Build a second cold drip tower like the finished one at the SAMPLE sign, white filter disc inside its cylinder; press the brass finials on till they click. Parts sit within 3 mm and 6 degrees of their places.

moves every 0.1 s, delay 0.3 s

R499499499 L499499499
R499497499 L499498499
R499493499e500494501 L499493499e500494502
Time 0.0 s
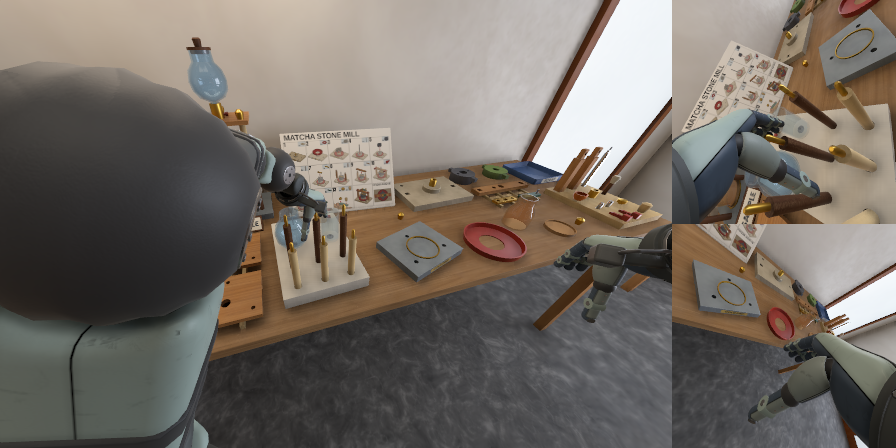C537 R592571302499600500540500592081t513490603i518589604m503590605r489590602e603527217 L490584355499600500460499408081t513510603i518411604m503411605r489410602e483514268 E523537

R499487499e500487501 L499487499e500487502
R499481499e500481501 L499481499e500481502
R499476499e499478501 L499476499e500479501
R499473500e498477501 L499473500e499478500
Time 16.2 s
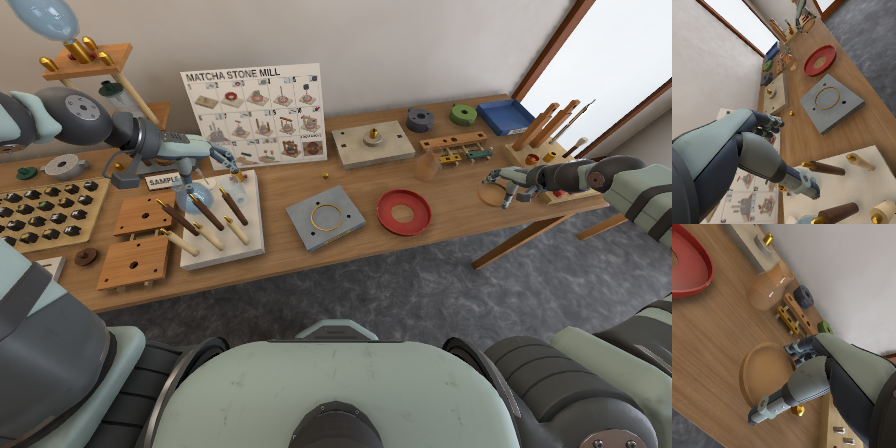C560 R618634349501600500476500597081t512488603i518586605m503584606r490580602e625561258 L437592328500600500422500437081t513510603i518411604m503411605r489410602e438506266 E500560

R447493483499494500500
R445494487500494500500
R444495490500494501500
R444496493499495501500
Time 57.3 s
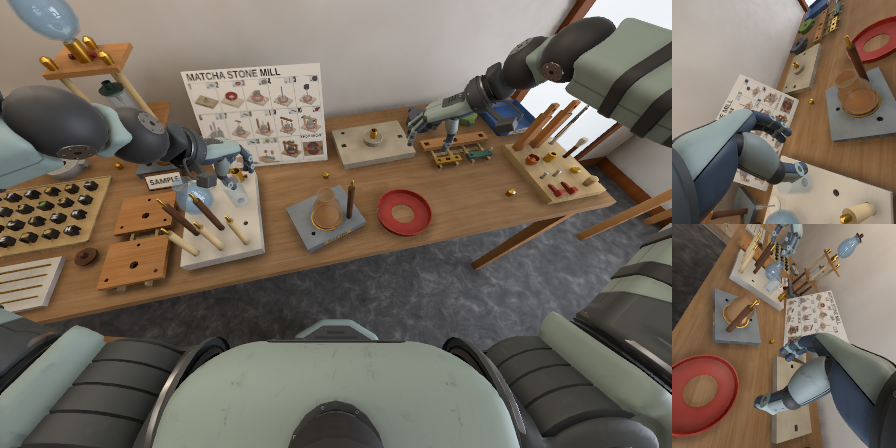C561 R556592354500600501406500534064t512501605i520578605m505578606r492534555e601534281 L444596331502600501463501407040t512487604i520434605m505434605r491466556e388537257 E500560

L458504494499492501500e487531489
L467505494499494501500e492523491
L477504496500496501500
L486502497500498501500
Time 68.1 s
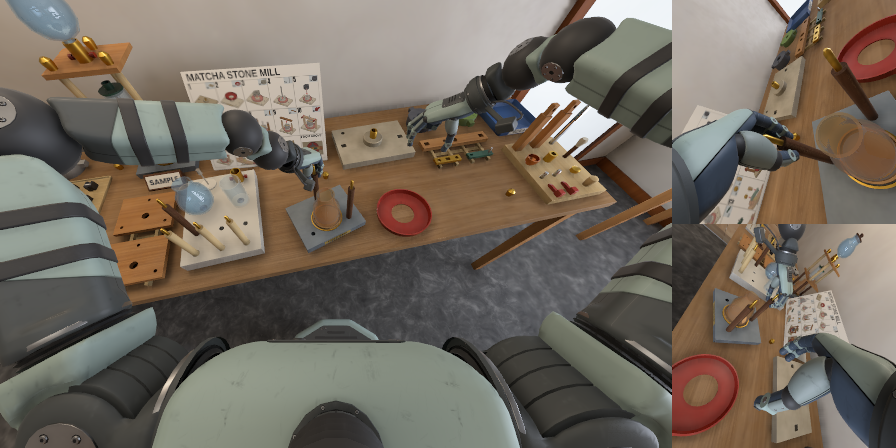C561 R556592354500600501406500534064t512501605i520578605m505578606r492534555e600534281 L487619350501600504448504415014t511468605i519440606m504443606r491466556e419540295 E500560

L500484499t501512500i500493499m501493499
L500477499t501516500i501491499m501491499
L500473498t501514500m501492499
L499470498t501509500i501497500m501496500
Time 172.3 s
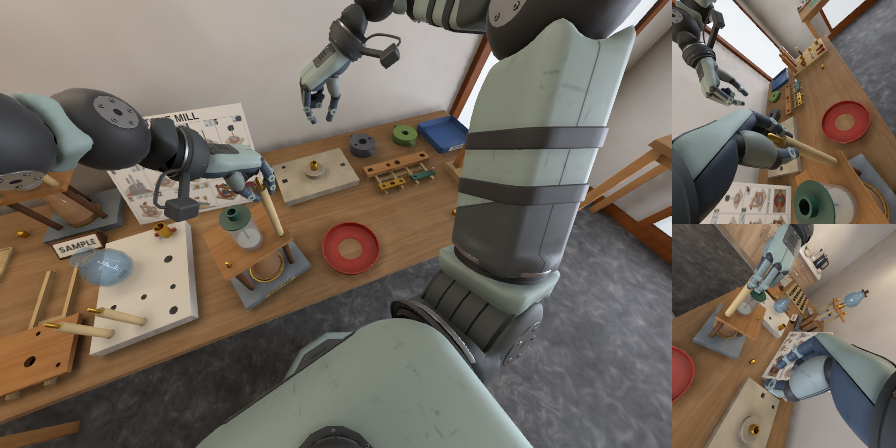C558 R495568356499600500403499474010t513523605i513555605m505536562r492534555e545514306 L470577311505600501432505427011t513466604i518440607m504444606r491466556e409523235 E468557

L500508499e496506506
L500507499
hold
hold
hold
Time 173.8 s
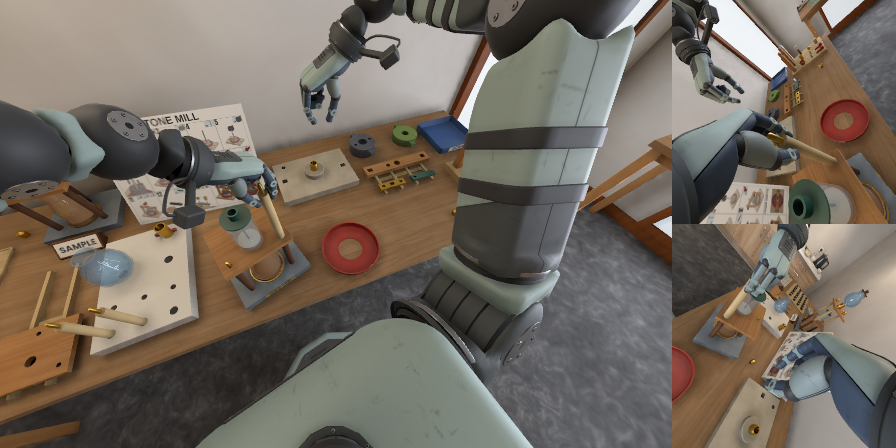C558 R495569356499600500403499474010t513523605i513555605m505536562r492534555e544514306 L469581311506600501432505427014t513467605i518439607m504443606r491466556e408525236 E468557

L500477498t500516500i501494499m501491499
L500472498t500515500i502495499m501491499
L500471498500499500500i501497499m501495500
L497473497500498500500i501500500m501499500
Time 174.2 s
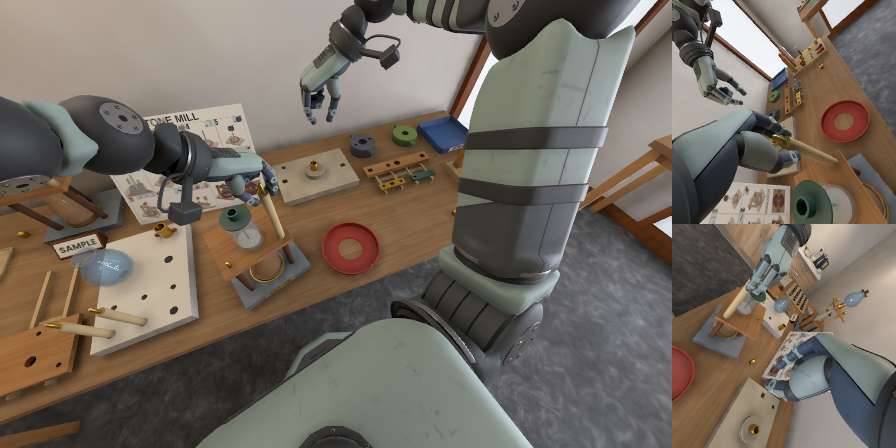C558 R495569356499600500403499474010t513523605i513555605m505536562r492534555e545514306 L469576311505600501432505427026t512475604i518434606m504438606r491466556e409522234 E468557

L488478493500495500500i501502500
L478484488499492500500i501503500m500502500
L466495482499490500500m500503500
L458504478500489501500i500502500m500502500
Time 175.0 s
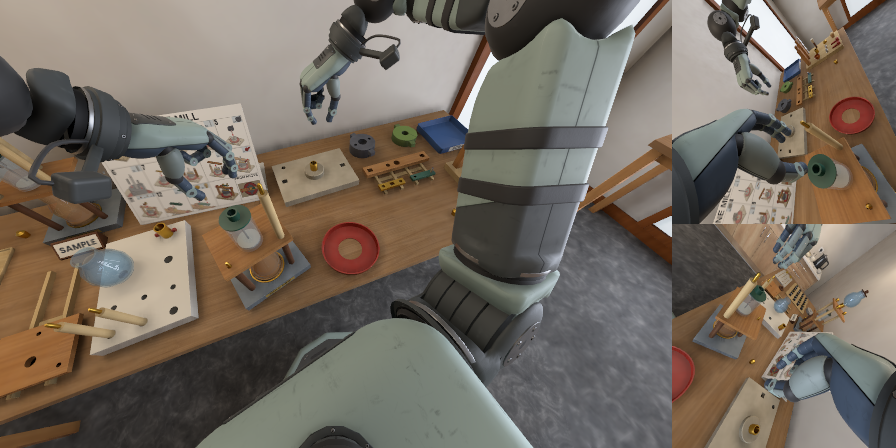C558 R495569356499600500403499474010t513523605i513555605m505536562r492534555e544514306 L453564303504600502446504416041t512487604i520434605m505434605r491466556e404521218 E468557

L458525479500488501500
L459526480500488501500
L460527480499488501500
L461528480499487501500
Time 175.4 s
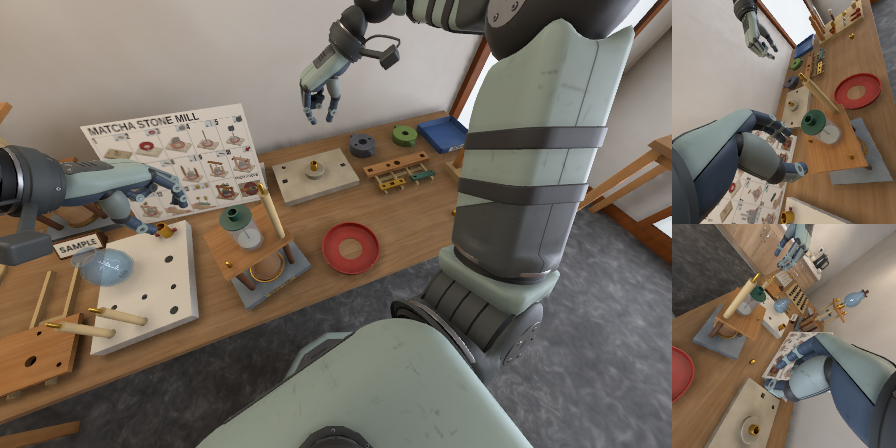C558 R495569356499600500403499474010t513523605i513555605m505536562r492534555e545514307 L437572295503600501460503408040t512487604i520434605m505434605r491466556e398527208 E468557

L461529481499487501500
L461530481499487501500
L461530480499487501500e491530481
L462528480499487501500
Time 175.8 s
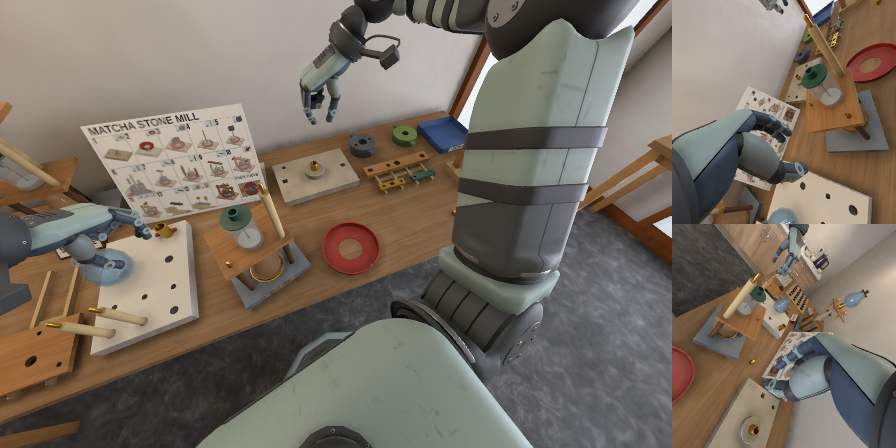C558 R495569356499600500403499474010t513523605i513555605m505536562r492534555e545514307 L417585286502600501480502402040t512487604i520434605m505434605r491466556e391539194 E468557

L462527480499487501500
L464524481500489501500
L469520483500491501500
L475515486500494501500
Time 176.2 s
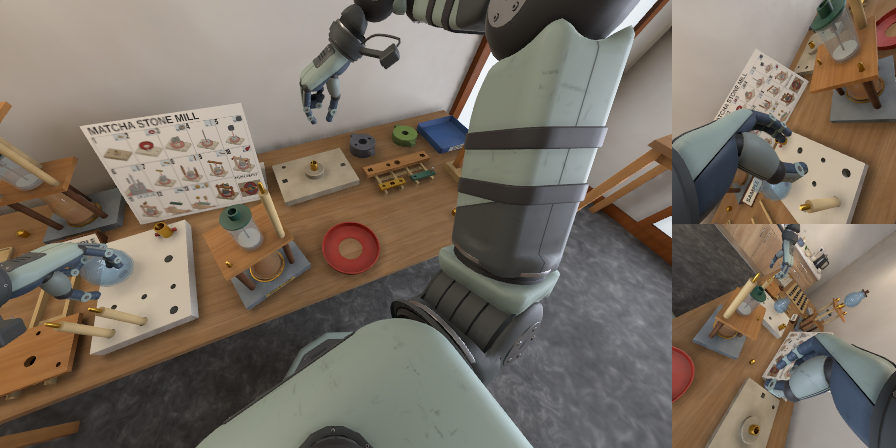C558 R495568356499600500403499474010t513523605i513555605m505536562r492534555e545514307 L402596279501600500497500400040t512487604i520434605m505434605r491466556e388549188 E468557

L483511490499496501500
L489506494
L496503497
hold
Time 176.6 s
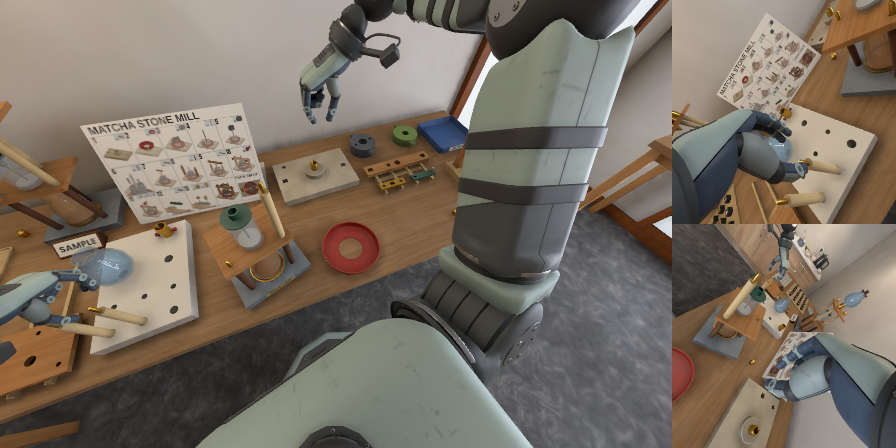C558 R495568356499600500403499474010t513523605i513555605m505536562r492534555e545514307 L387606271500600500511500401040t512487604i520434605m505434605r491466556e388560180 E468557

L501499499
hold
hold
hold
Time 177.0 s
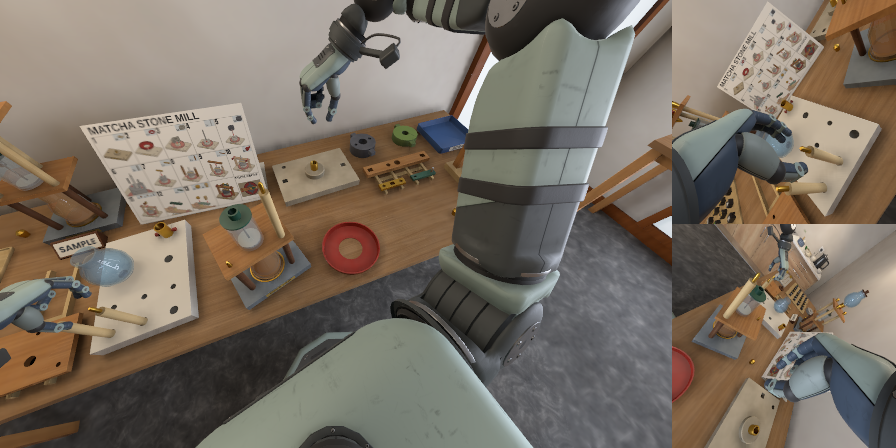C558 R495568356499600500403499474010t513523605i513555605m505536562r492534555e545514307 L384607270500600500512500401040t512487604i520434605m505434605r491466556e388561179 E468557

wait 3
L502499501
L503499501
L502499500
hold
hold
L501506498500499500500t500498500i500501500m500501500
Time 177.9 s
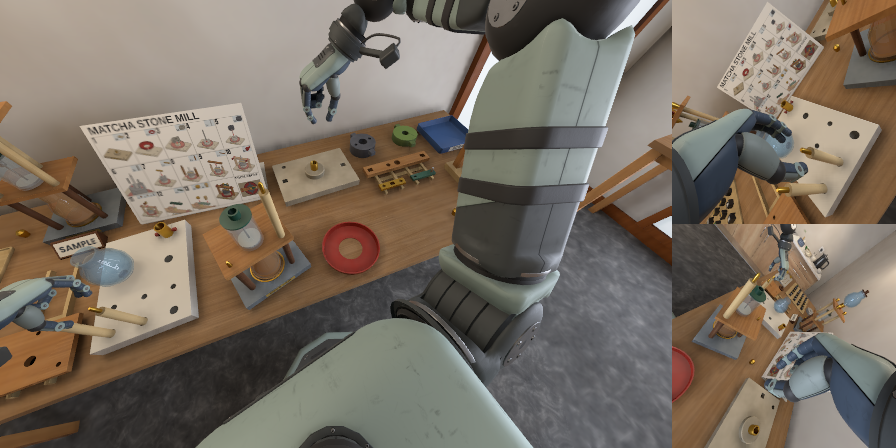C558 R495568356499600500403499474010t513523605i513555605m505536562r492534555e545514307 L385607271500600500512500401040t512487604i520434605m505434605r491466556e388560180 E468557

L502514498t501494500i500503500m500503500r500500499
L502521498t500499500i500501500m500501500r501500500
L501524499t500495499i500503499m500503499r500500499
L501524499t500502500i500499500m501500500r500500501
L501521499i500499500m500499500
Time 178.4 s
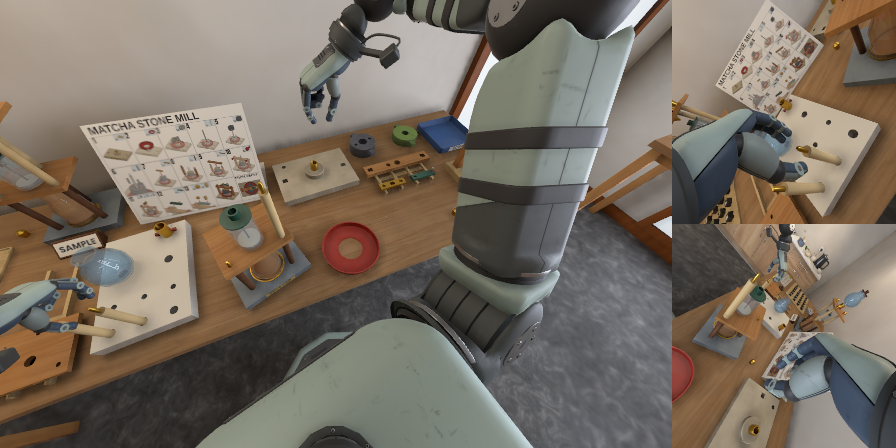C558 R495568356499600500403499474010t513523605i513555605m505536562r492534555e545514307 L385611270500600500513500401036t513484604i520436605m505436605r491466555e387563179 E468557

L501516499m500499500
L501510500
L501504500
L501501499
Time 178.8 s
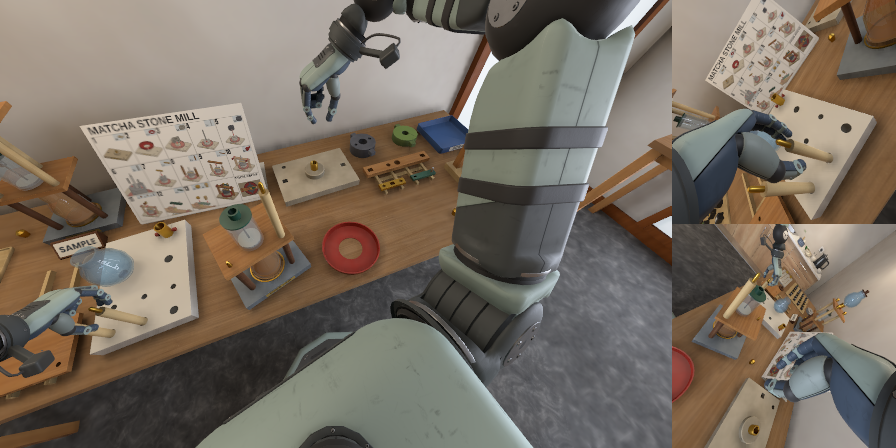C558 R495568356499600500403499474010t513523605i513555605m505536562r492534555e545514307 L385621270500600499513499401036t513485604i520436605m506436605r492466556e387566178 E468557

hold
hold
Lt501493500i498502500m498502501
Lt500494501
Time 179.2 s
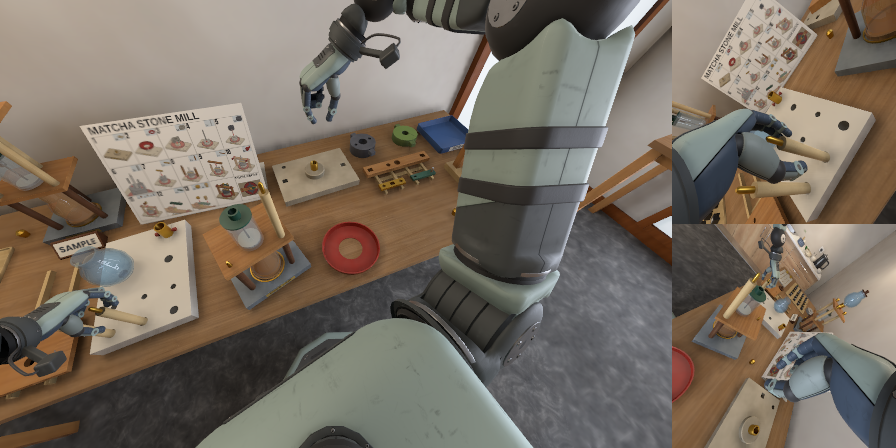C558 R495568356499600500403499474010t513523605i513555605m505536562r492534555e545514307 L385623270500600500513500401037t513485604i520436605m505436605r492466556e387566178 E468557

Lm498502501
Lt500494500i500502500m499503500
Lt500492499i500502500m500503500
Lt501492499i500502500m500503500
Lt501493499i500502500m500503500
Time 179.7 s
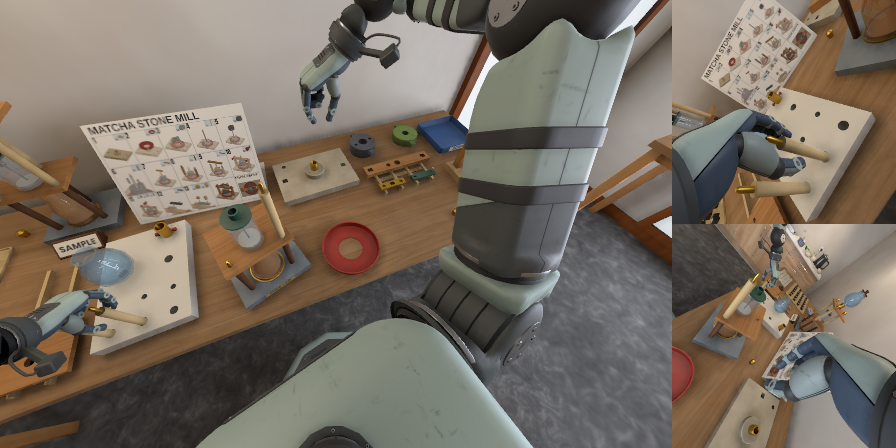C558 R495568356499600500403499474010t513523605i513555605m505536562r492534555e545514307 L385623270500600500513500401030t513480605i518438605m503438606r492466556e387566178 E468557

Lt501494500i500502501m500503500
Lt501494499i500502500m500504499
Lt501494499i500502500
Lt501494499i500504500
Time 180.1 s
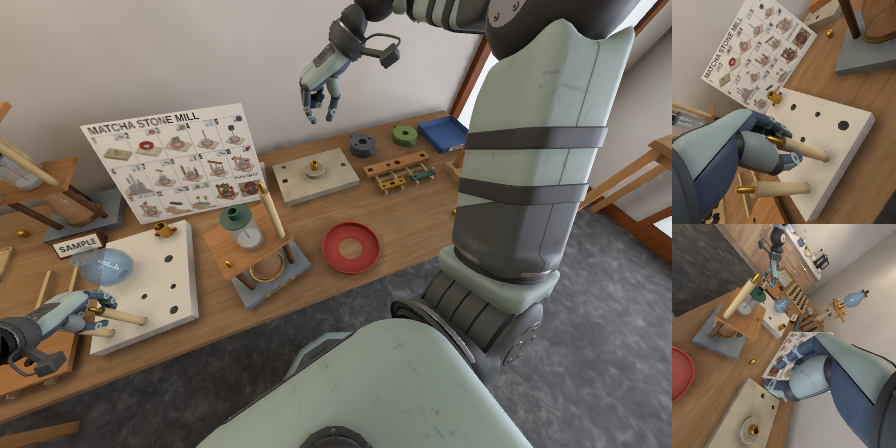C558 R495568356499600500403499474010t513523605i513555605m505536562r492534555e545514307 L385623270500600500513500401019t514472604i518440605m503441606r492466556e387566178 E468557

Lt500492498i499503500m500503500
L501498499t500491497
L501492499t499490497
L501485500m501503500
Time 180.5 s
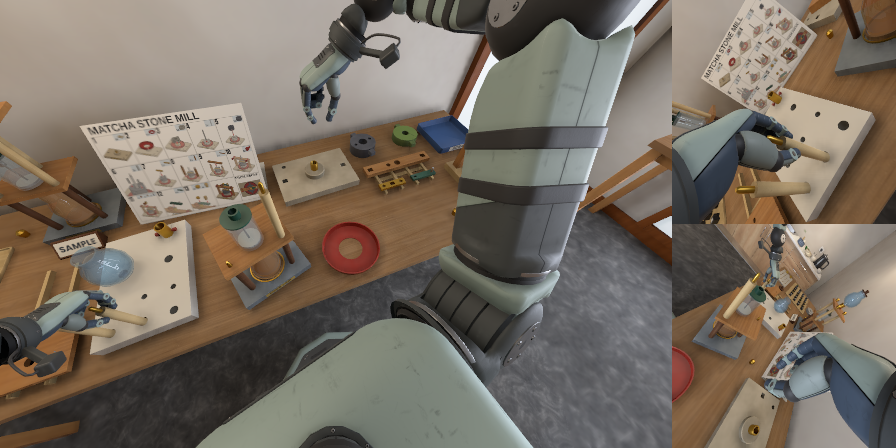C558 R495568356499600500403499474010t513523605i513555605m505536562r492534555e545514307 L385623270500600500513500401012t515467604i518441606m503444605r492466556e387566178 E468557

L501480500t499490497m501504499
L501476500t499491497m501505498
L503473501
L507472503500501500500
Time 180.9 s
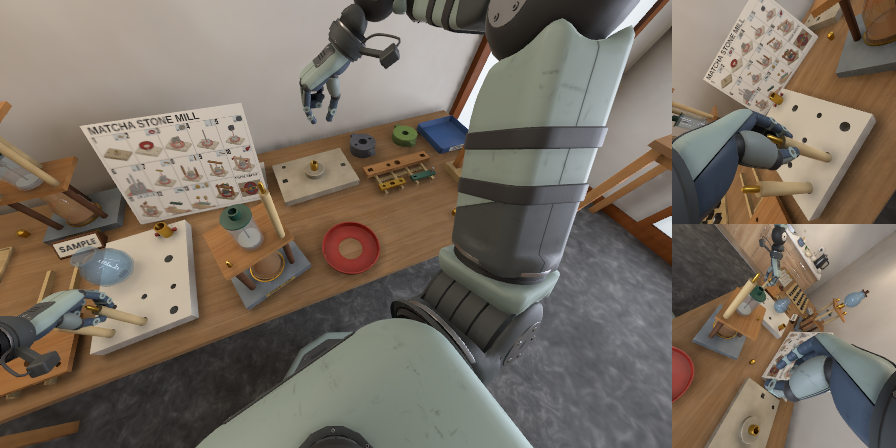C558 R495568356499600500403499474010t513523605i513555605m505536562r492534555e545514307 L385620270500600500513500401011t514465604i517440606m503444606r492466556e387565178 E468557

L515470510500503500500
L523467518500505500500
L527466525501505500500
L529467528501505500500
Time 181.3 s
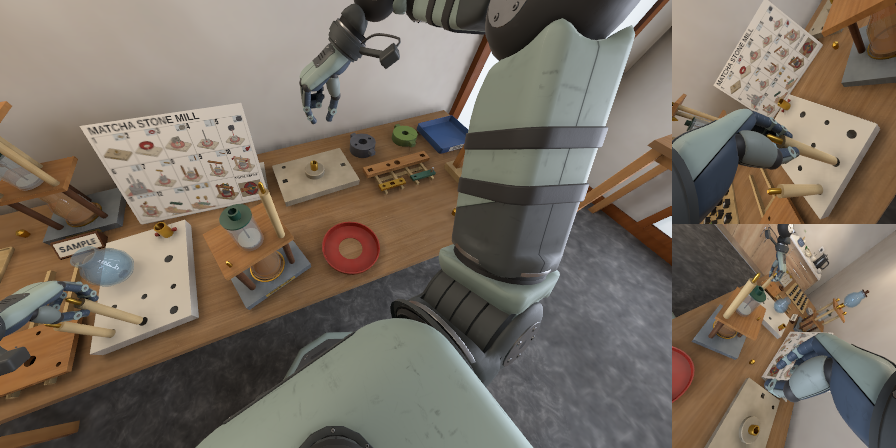C558 R495568356499600500403499474010t513523605i513555605m505536562r492534555e545514307 L387608271500600500512500401011t514465604i518440606m504444606r492466556e388558181 E468557

L529468529501505500500e505468530
L529468530501506500500e507470532
L529469530501506500500e510471532
L529469530501505500500e513472532
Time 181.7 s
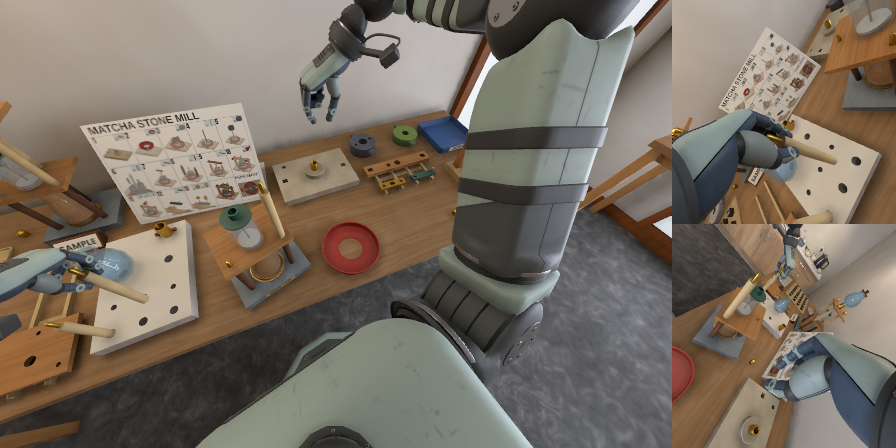C558 R495568356499600500403499474010t513523605i513555605m505536562r492534555e545514307 L398594282500600500504500400011t514465604i518440606m504444606r492466556e389543192 E468557

L530470530501505500500e514475531
L531471529501506500500
L533473529501505500500
L535475528501505500500
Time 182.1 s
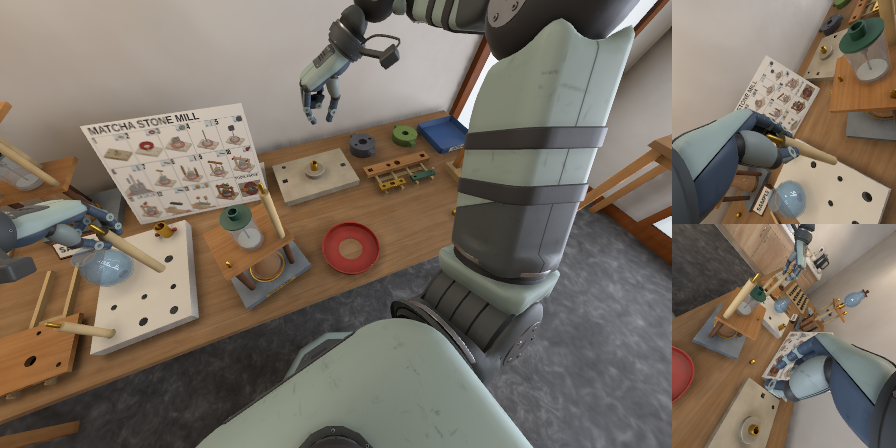C558 R495568356499600500403500474010t513523605i513555605m505536562r492534555e545514307 L409583294500600501497501400011t514465604i518440606m504444606r492466556e393534202 E468557

L538478527501505500500
L540482526501505500500
L539489523501505500500
L536496519501505500500
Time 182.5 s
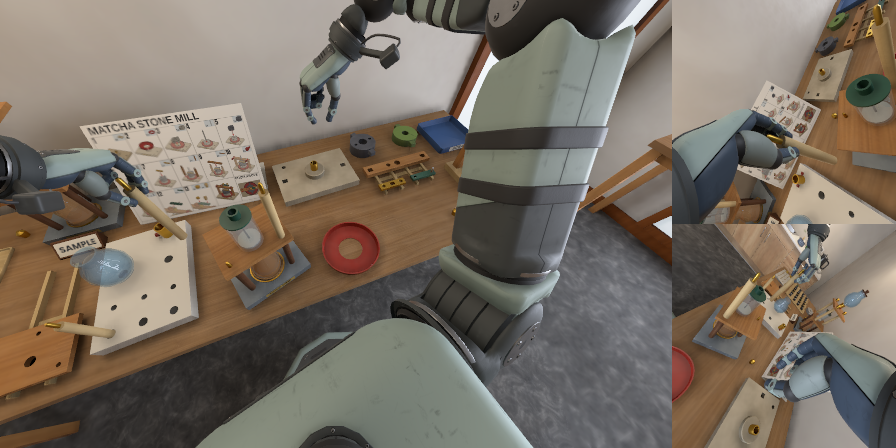C558 R495568356499600500403499474010t513523605i513555605m505536562r492534555e545514306 L423571307500600502489502401011t514465604i518440606m504444606r492466556e401524215 E468557

L528505513501504500500e508501521
L518511508501503500500
L509514503
L503512500
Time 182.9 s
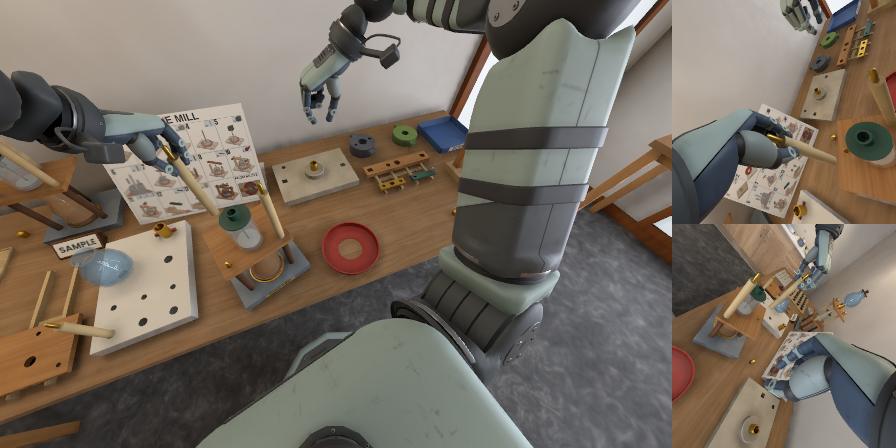C558 R495568356499600500403499474010t513523605i513555605m505536562r492534555e544514306 L439567318500600503482503402011t514465604i518440606m504444606r492466556e409519227 E468557

L500506498
hold
hold
hold
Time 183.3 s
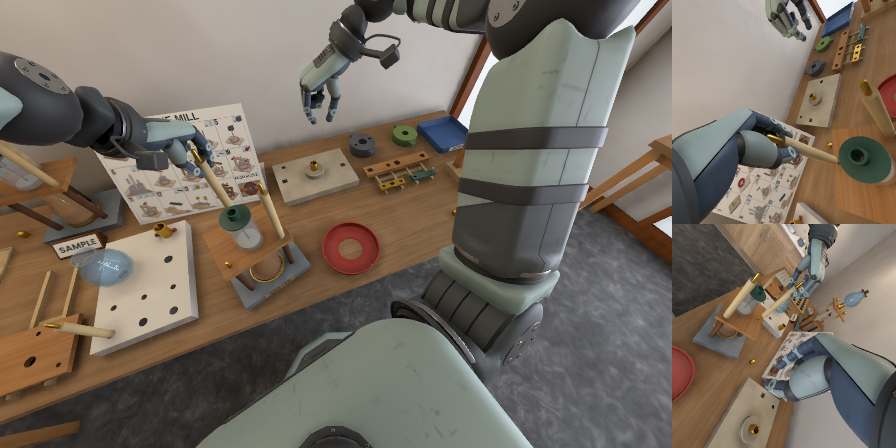C558 R495569356499600500403499474010t513523605i513555605m505536562r492534555e545514306 L445572320500600503479503402011t514465604i518440606m504444606r492466556e409521231 E468557

hold
hold
L499500498
L498500498
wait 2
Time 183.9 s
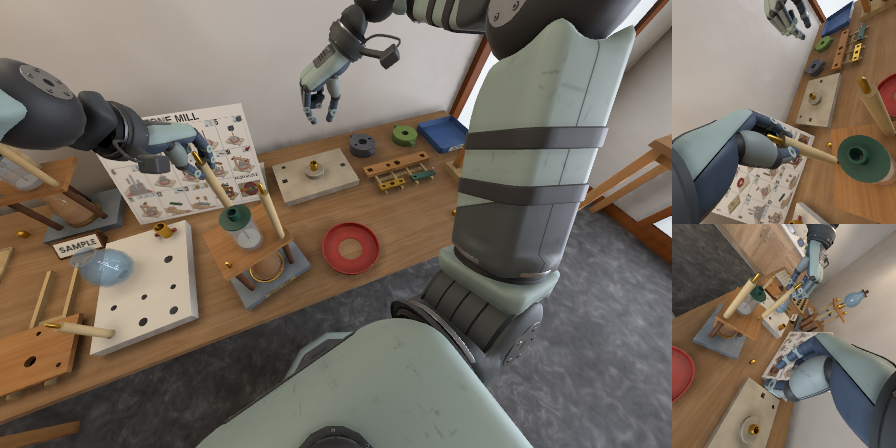C558 R495569356499600500403499474010t513523605i513555605m505536562r492534555e545514306 L444572320500600503479503402011t514465604i518440606m504444606r492466556e409521231 E468557

hold
hold
hold
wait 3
L501502498500501500500
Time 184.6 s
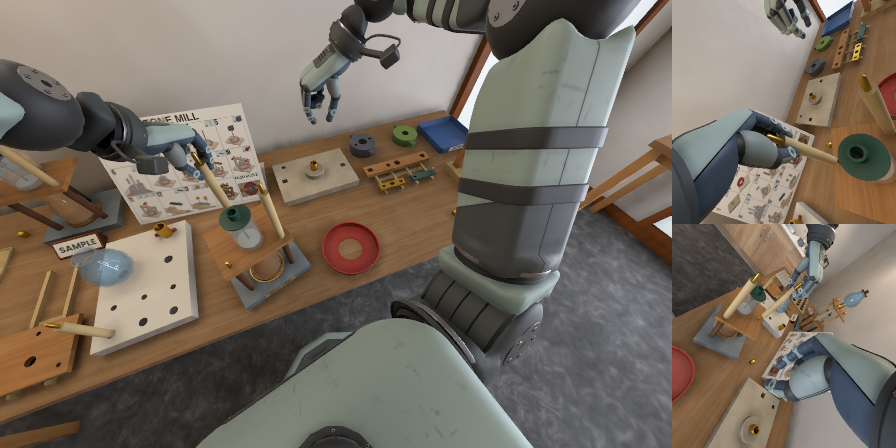C558 R495569356499600500403499474010t513523605i513555605m505536562r492534555e545514306 L444573320500600503479503402011t514465604i518440606m504444606r492466556e409521231 E468557

L502505498499501499500
L502506498
L501506498
L500505498
L500505499
L500504499
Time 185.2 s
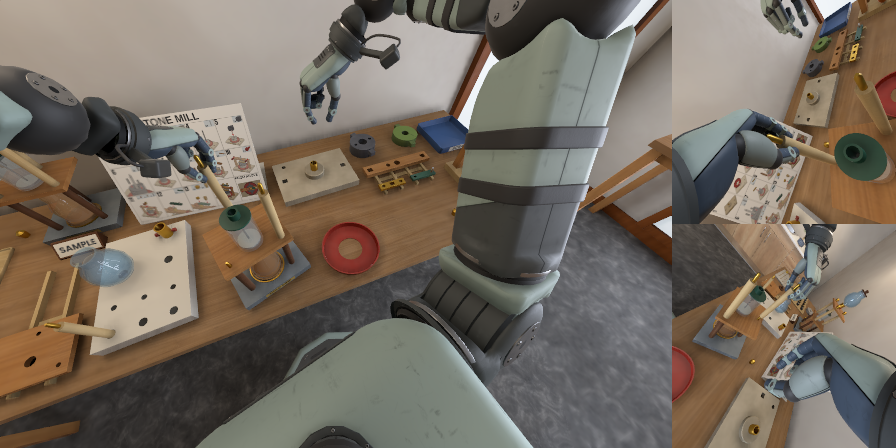C558 R495569356499600500403499474010t513523605i513555605m505536562r492534555e545514306 L444575320501600502478502402011t514465604i518440606m504444606r492466556e408522231 E468557

L500504499
hold
L500501498
hold
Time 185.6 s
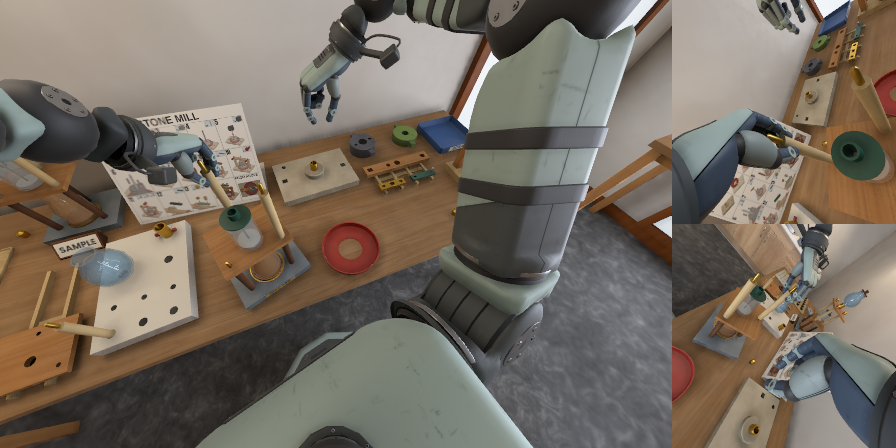C558 R495569356499600500403499474010t513523605i513555605m505536562r492534555e545514306 L444577320501600502478503402011t514465604i518440606m504444606r492466556e408522232 E468557

hold
L500503499
L500506499
L500507498
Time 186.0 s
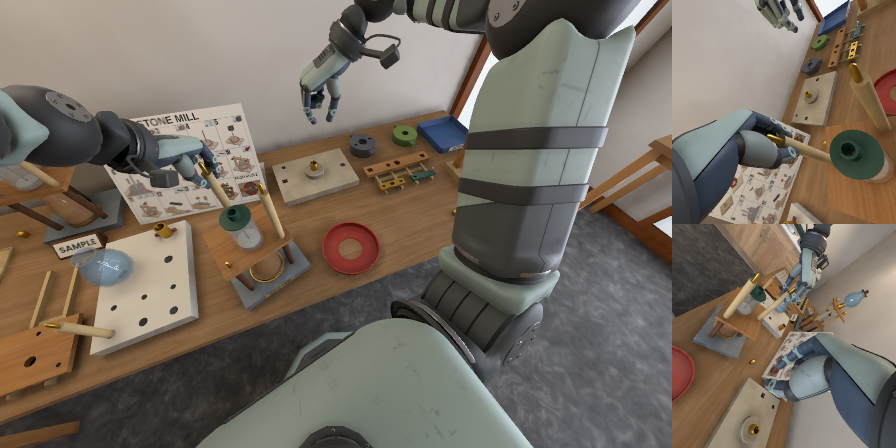C558 R495569356499600500403499474010t513523605i513555605m505536562r492534555e545514306 L444578320501600502478503402011t514465604i518440606m504444606r492466556e408523232 E468557

L501506498
L501503498
L500501498
hold
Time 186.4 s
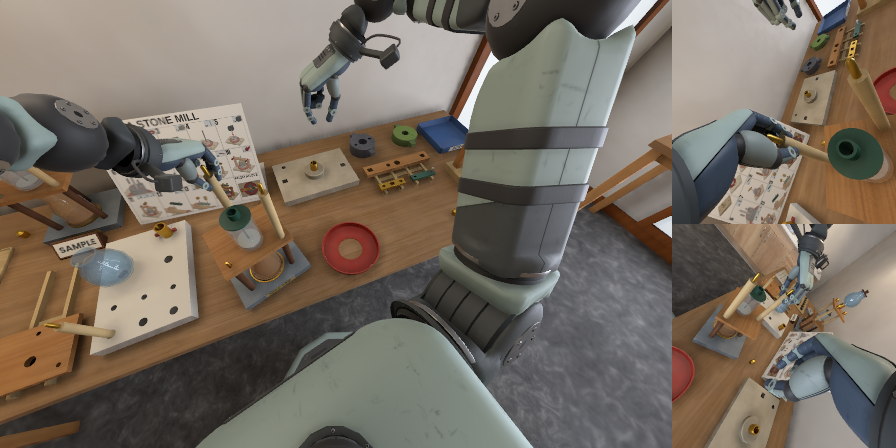C558 R495569356499600500403499474010t513523605i513555605m505536562r492534555e545514306 L444580320501600502478503402011t514465604i518440606m504444606r492466556e407523232 E468557

hold
hold
L500500499t499499499i500502499m500503499
Lt500501500i500501500m500501500
Li500499500m500499500
